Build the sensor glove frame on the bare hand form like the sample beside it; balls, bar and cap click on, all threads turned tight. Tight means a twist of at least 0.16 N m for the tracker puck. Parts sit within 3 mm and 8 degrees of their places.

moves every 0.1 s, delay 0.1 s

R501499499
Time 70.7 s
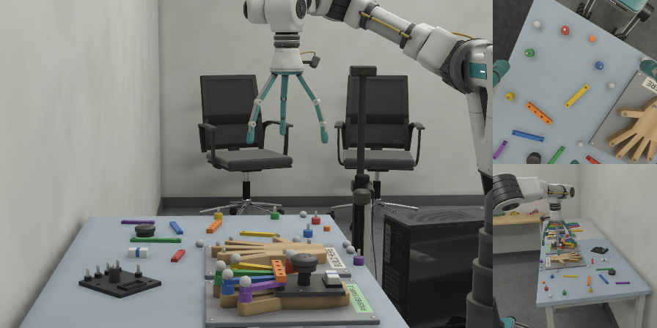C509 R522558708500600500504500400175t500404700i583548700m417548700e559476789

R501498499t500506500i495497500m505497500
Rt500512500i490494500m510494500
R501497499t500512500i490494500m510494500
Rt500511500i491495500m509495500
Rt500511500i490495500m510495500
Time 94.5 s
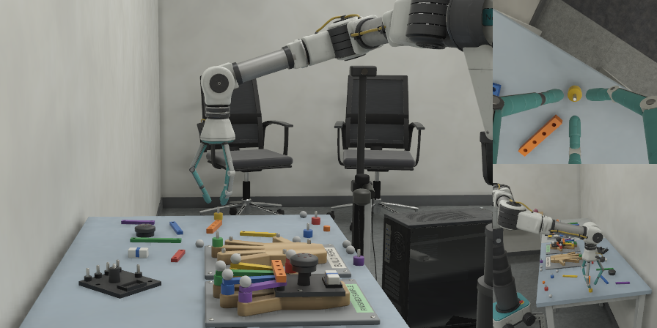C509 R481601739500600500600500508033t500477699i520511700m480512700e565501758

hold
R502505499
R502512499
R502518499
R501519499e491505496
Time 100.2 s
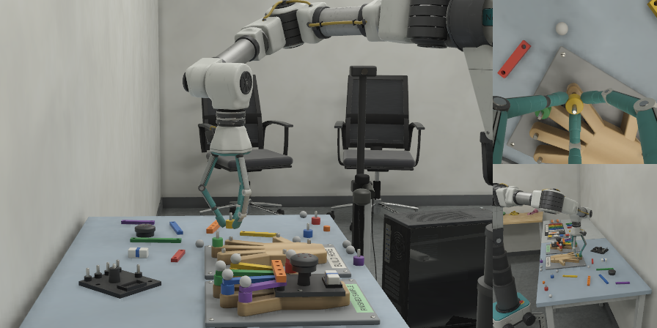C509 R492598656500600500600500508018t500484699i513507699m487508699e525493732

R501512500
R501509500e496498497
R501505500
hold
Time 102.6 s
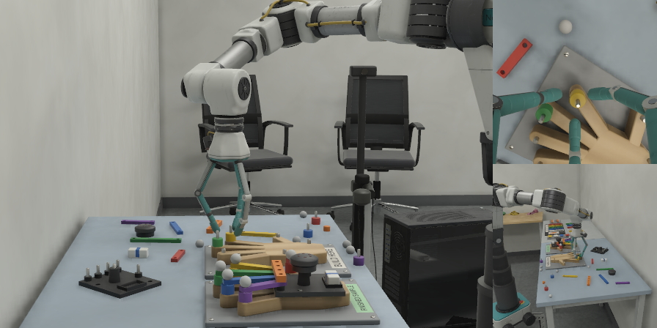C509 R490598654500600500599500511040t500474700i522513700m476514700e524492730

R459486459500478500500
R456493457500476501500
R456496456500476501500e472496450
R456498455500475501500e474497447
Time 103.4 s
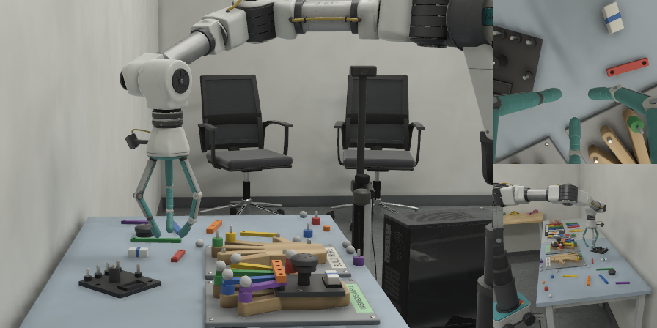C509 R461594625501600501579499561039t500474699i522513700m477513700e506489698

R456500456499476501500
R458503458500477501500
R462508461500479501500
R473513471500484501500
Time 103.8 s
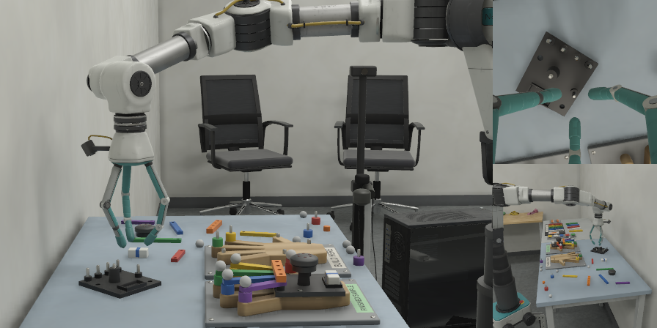C509 R446595611501600500560499580039t500474699i522513700m477513700e502494678

R483515482500489501500
R492511492
hold
hold
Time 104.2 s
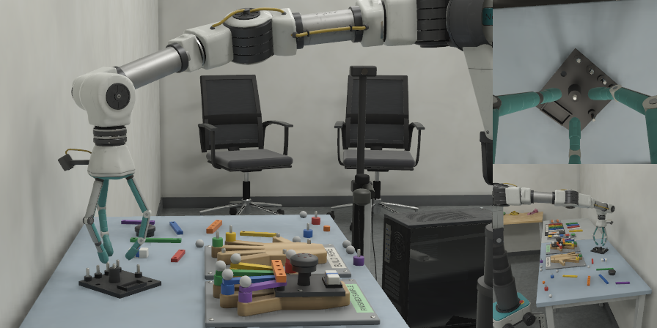C509 R439599604501600501550499587039t500474699i522513700m477513700e502500663

hold
hold
R502499500500498501500
R502500500500494501500
R502502500500489500500
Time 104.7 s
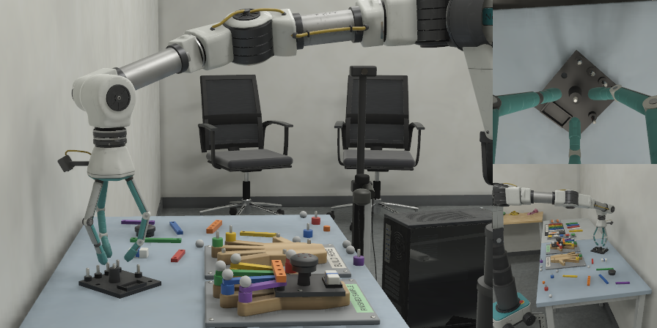C509 R439600604500600500549500587039t500474699i522513700m477513700e502500663

R502503500500485500500
R502505500500482500500
R502505501499480500500
R502505501499480500500
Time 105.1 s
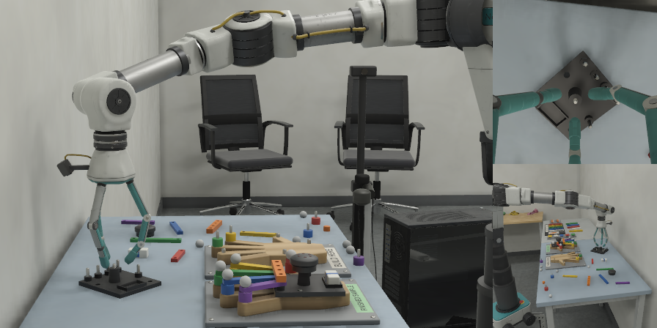C509 R439602604500600500533500594039t500474699i522513700m477513700e502501663

R502505501500481500500
R502508500500486501500
R502512499500490501500
R502516500
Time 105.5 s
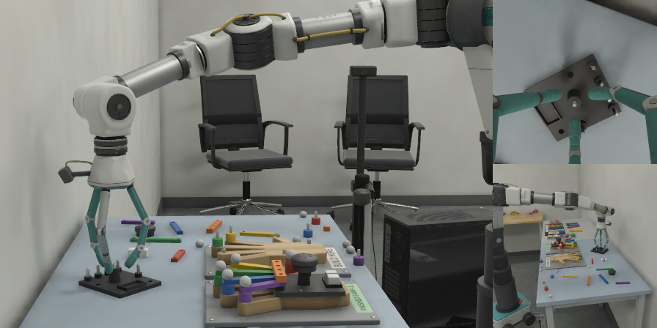C509 R439604604500600500513500599039t500474699i522513700m477513700e502503663

R502516500
R502511500
R502505500500500500500i501500500
hold
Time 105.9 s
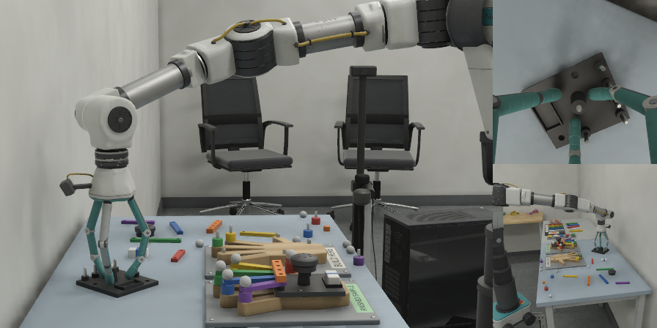C509 R439609604500600500510500599039t500474699i522513700m477513700e503506661

Rt500502500i498498500m503498500
Rt500508500i492495500m508496500
Rt500511500i490494500m510494500
Rt500500499i498499499m502499499
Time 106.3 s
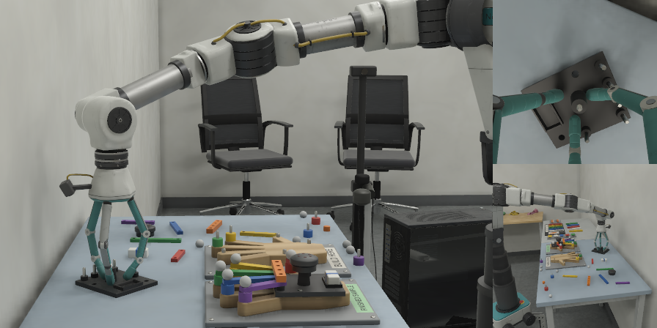C509 R439610604500600500510500599024t500482699i517509700m485509700e503506661

R502499500t500500498i495498497m503498497
Rt500503498i492496496m506496496
Rt500512498i486492496m513492496
Rm511494497
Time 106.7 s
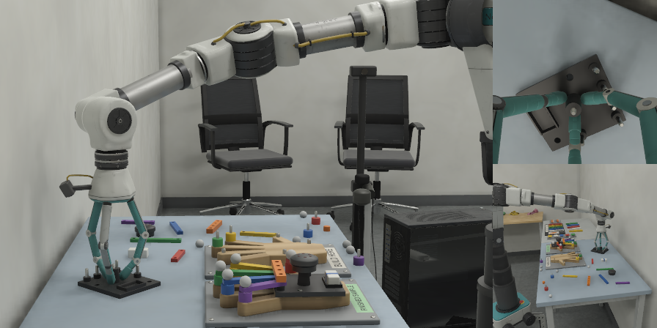C509 R439610604500600500510500600017t500483698i512507697m488506697e503506661

Rt500508499i491495498m509495498
Ri491494497
Rm509495497
Rt500508497m510495496
Ri490493496
Rm510494496
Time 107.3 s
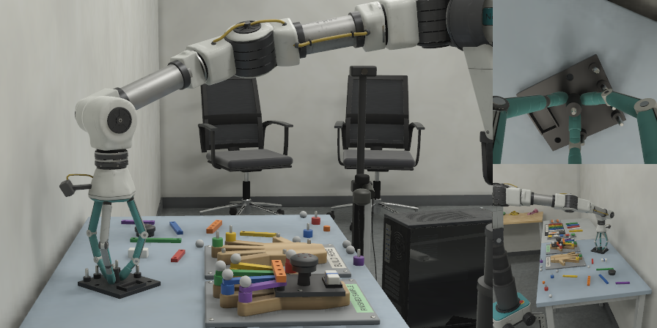C509 R439610604500600500510500599016t500484698i512507698m489507698e503506661

Ri489493496
R502494500
R502487500
R502474500
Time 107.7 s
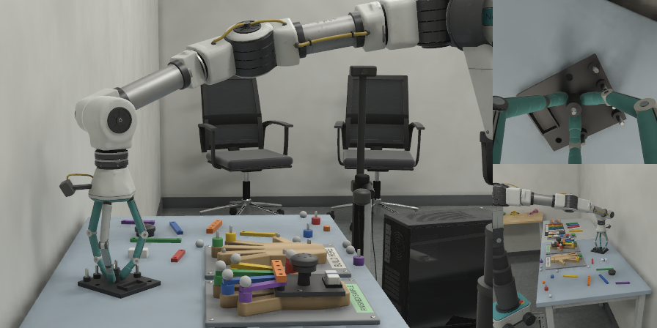C509 R439609604500600500510500600016t500484698i512507698m489507698e503506661

R502459500
R502448500e496472508
R502442500
R502447500
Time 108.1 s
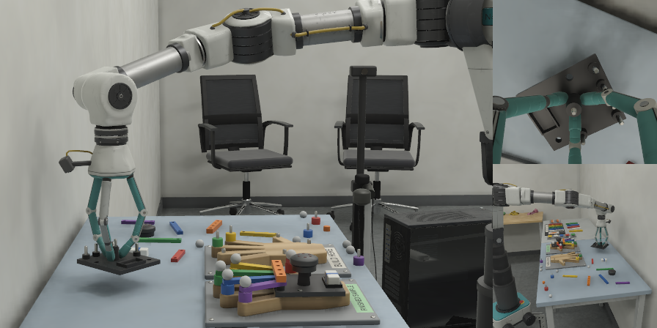C509 R439594604499600500510500600016t500484698i512507698m489507698e502497666

R502457500
R502471501
hold
R502492500
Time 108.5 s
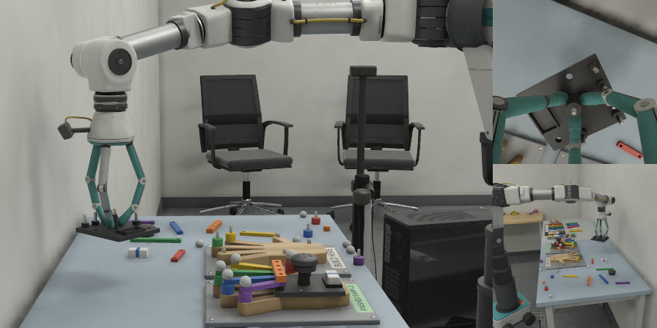C509 R439583604500600500510500599016t500484698i512507698m489507698e501491668

hold
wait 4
R502497500
R502491500e501500498
R502484500e501495497
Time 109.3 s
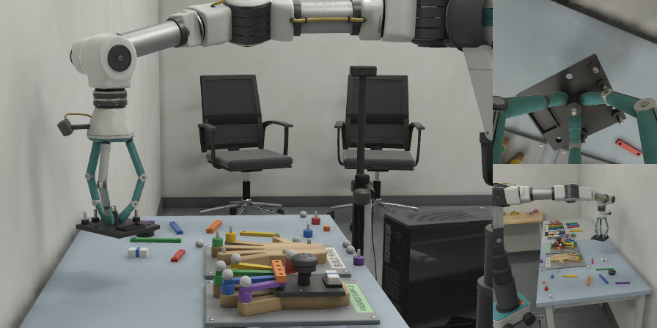C509 R439583604500600500510500600016t500484698i512507698m489507698e501490668

R502475500e502489497
R502469501e502483497
R502464500e502479497
R502466500e502479497
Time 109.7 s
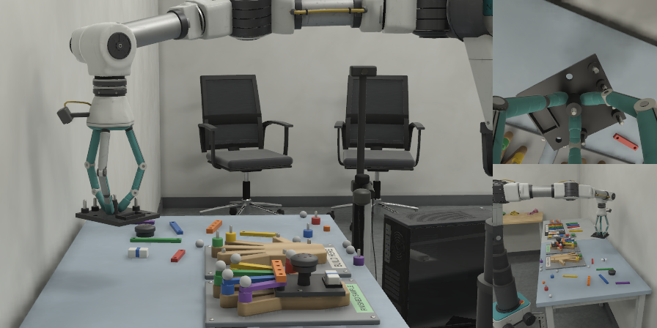C509 R439575604500600500510500600016t500484698i512507698m489507698e502485668

R502467500e501478496
R502473500e501481496
R502475500e501482496
R502474500e501482496
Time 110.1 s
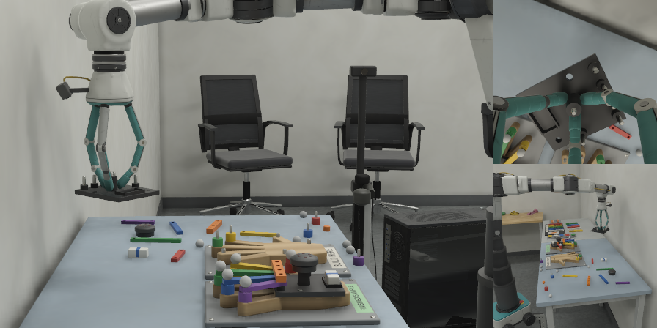C509 R439565604500600500510500599016t500484698i512507698m489507698e502479668

R502471500e501479496
R502469500e501477496
R502469500e501477496
R502469500e501477496
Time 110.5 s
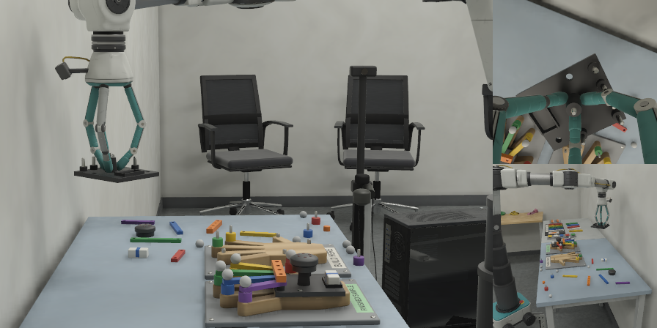C509 R439557605500600500510500600016t500484698i512507698m489507698e503471668

R502472500e501479496
R502477500e501482496
R502485500
hold
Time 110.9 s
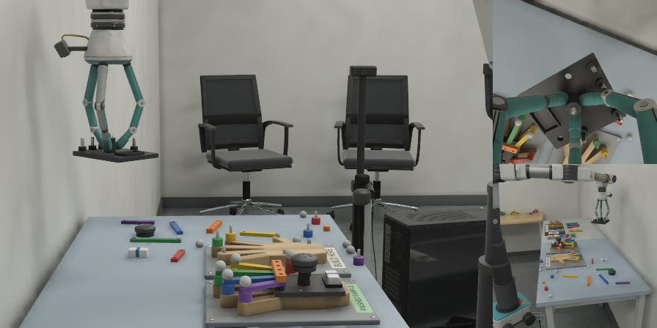C509 R439547604500600500510500599015t500484698i511507698m489507698e503462668

hold
hold
hold
R510499503500498500500
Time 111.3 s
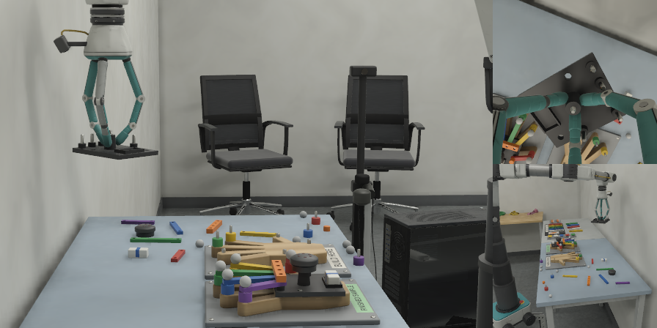C509 R439547604500600500510500600015t500484698i510507698m489507698e503462668

R518502506500496500500
R530507512500494500500
R541510516500491500500
R551514520501489499500
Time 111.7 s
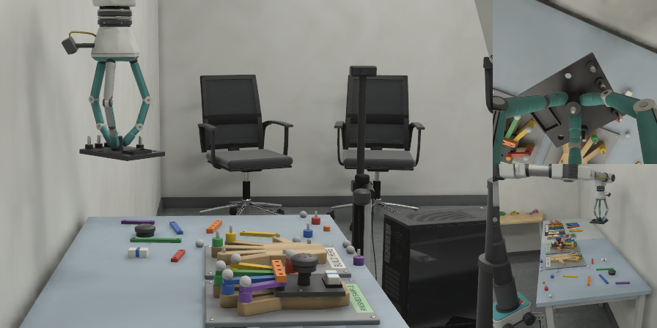C509 R445548607500600500505500600015t500484698i510507698m489507698e503462677

R557516523501487499500
R561517524501486499500
R562517524500486499500
R562517524500486498500
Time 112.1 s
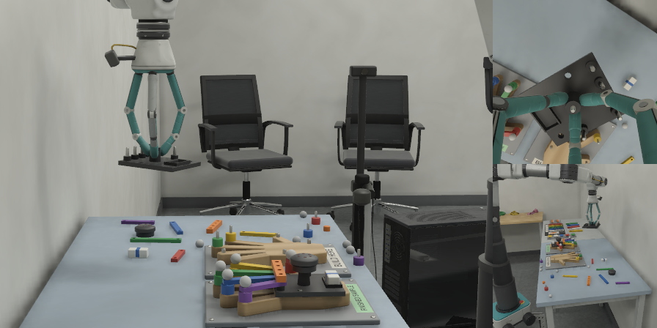C509 R460553613500600501492499600015t500484698i510507698m489507698e505463689

R562518524500486498500
R561518524501485498500
R562518524501485498500
R561518524501486499500
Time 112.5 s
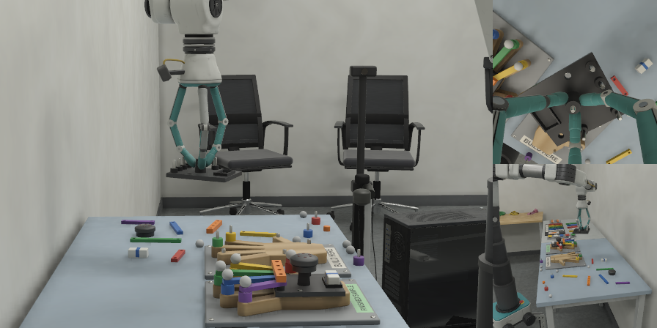C509 R483561623501600501474499596015t500484698i510507698m489507698e510464705

R561518524500486499500t500508498m510493496
R561519524500486499500e513500526
R560521523500486498500
R556528522501487498500
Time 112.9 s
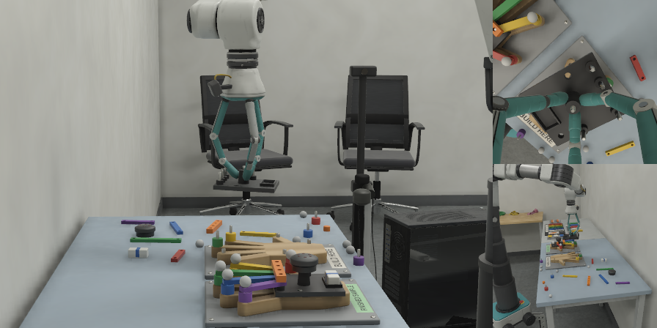C509 R503568631501600502458499591015t500484698i510507698m489506698e514465714

R549537519501489498500
R537544514501491499500
R525546509
R514540505500497500500
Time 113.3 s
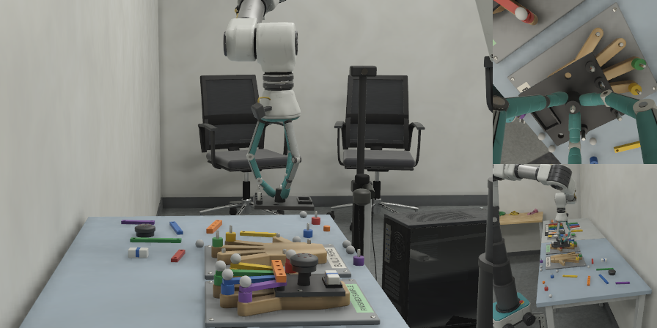C509 R518580638502600503447499585015t500484698i510507698m489506698e515469715

R507531502
R504518501
hold
hold
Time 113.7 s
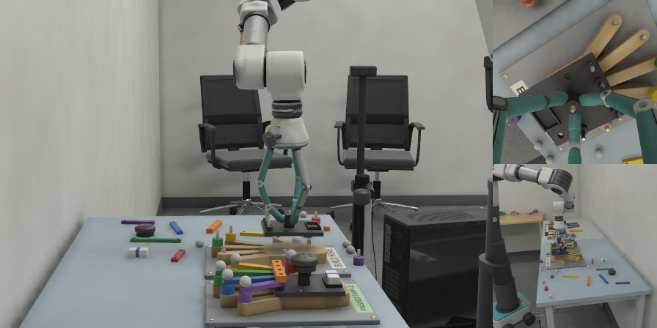C509 R521591639502600503446499584015t500484698i510507698m489506698e515473713

Ri492493496m510493496
hold
hold
R500504499501500500500
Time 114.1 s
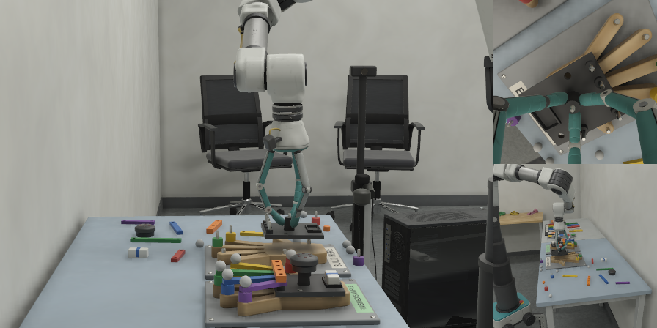C509 R521591639502600503446499584015t500484698i510506698m489506698e515473713

R500510499502500500500
R500514499
R501515499502500500500
R501512499
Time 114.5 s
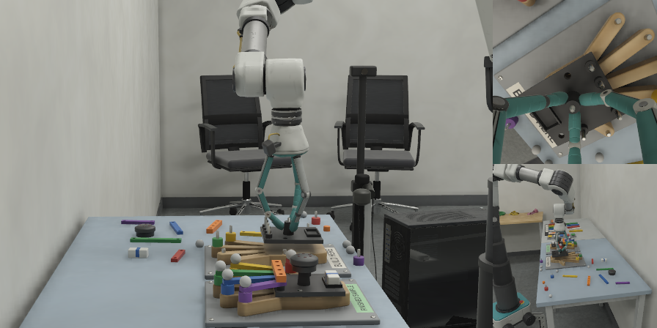C509 R520594638502600504446498584015t500484698i510506698m489506698e514474711

R502509500
R501505500
hold
hold
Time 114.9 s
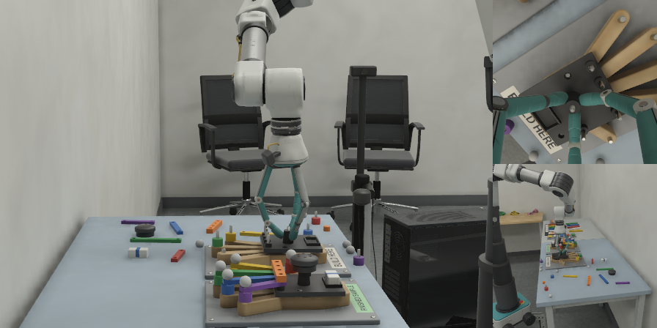C509 R520598638503600505446497584015t500484698i510506698m489506698e514476709

hold
R501501500
R502504500t500507498i494495498m507494498
Rt500502499i498498499m502498499e499499498
Rt500499500i501500500m499500500
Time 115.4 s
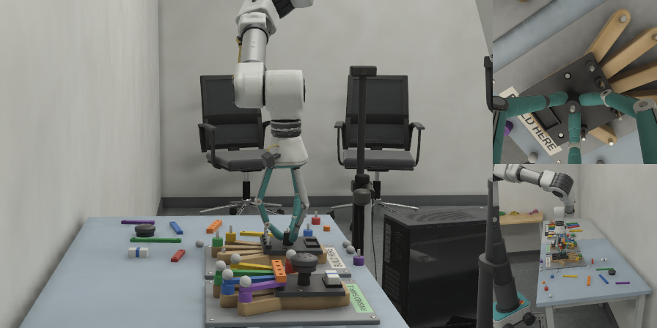C509 R520599638502600505446497584015t500484698i510506698m489506698e514477708

R501500500t500498500i501500500m499501500
Rt500498500i501501500m498501500
Rt500498500i502501500m498501500
Rt500497500i503501500m498501500
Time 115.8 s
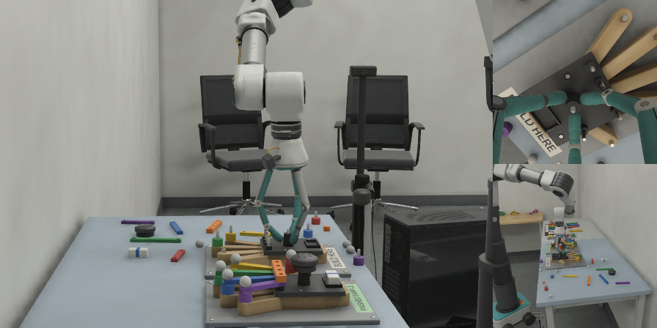C509 R520600638502600505445497584019t500481698i512508698m487507698e513476708

Ri505502500m496502500
R501498500t500499501i505502501m496502501
R502492502t500499501i504502501m496502501
R503485507t500498501i503502501m497502501
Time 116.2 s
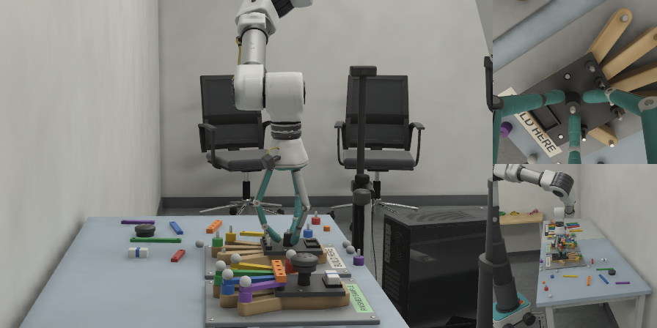C509 R520600638502600505445497584028t500479699i518510699m483510699e513476708

R508483523499501501500
R512486541499503501500
R516491557499504501500m499501500
R519494566499505501500
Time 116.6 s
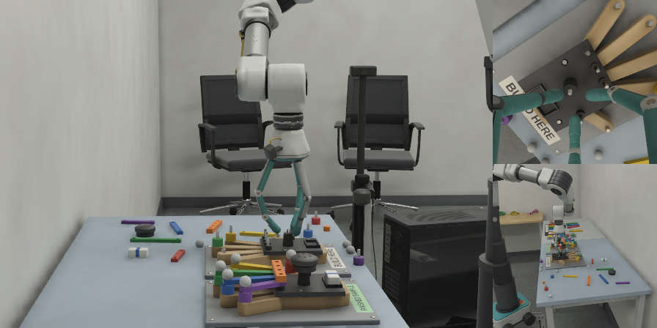C509 R522595645502600504446497584033t500477700i520511699m481511699e516473715

R520497569498505501500
R520498570498505501500
R520500569498505501500
R519502568499504500500
